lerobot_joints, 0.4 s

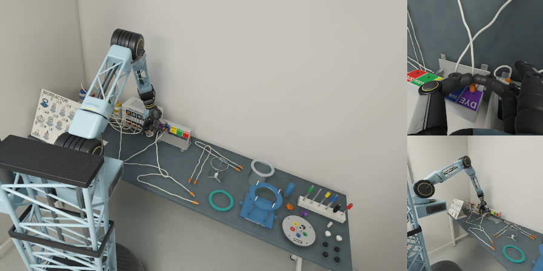R joints 3 54 1 96 -37 36 -53, 748 -121 907, -2 -34 -94, 14 93 -34, 0, tips 0 -15 159, 30 94 176, 0 5 162, -30 94 176. Torso joints 648. Base. Camera -588 -432 2015, 78 1 -62, 15 -97 17
{"j1.pos": 2.7, "j2.pos": 54.0, "j3.pos": 0.7, "j4.pos": 96.4, "j5.pos": -36.6, "j6.pos": 35.7, "j7.pos": -53.0, "grip.pos": 0, "thumb_x.pos": 0.0, "thumb_y.pos": -15.1, "thumb_z.pos": 159.3, "index_x.pos": 30.3, "index_y.pos": 94.1, "index_z.pos": 176.5, "middle_x.pos": 0.0, "middle_y.pos": 4.9, "middle_z.pos": 161.9, "ring_x.pos": -30.3, "ring_y.pos": 93.9, "ring_z.pos": 176.3, "t1.pos": 648.2, "forward.pos": 0.0, "left.pos": 0.0, "turn_left.pos": 0.0}

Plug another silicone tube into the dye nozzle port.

{"j1.pos": 2.1, "j2.pos": 52.9, "j3.pos": 0.5, "j4.pos": 97.6, "j5.pos": -38.4, "j6.pos": 33.7, "j7.pos": -53.9, "grip.pos": 0, "thumb_x.pos": 0.0, "thumb_y.pos": -4.4, "thumb_z.pos": 152.8, "index_x.pos": 30.3, "index_y.pos": 94.2, "index_z.pos": 176.4, "middle_x.pos": 0.0, "middle_y.pos": -11.3, "middle_z.pos": 150.8, "ring_x.pos": -30.3, "ring_y.pos": 94.9, "ring_z.pos": 176.3, "t1.pos": 648.2, "forward.pos": 0.1, "left.pos": 0.0, "turn_left.pos": 0.0}
